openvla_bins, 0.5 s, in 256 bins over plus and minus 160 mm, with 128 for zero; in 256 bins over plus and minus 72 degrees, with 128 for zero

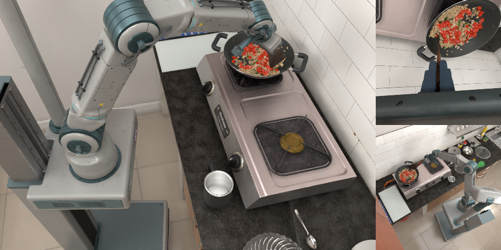R 251 -252 1106, 33 12 94, -68 -66 33, 4. Base. Camera 1100, -1 -61 -79

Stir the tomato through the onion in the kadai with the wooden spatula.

132 150 149 133 124 132 0 128 128 128
